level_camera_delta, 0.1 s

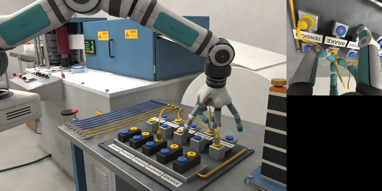R 215 311 763, -1 97 23, -5 -23 97, 11, tips 0 -11 129, 89 -29 145, 10 11 132, -11 11 132, -89 -29 145. Base. Camera 1189, -1 26 97, 100 3 0

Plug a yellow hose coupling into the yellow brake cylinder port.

R500499499487500499489t500504497i500500500m494495495r506495495l499500500 B500500500
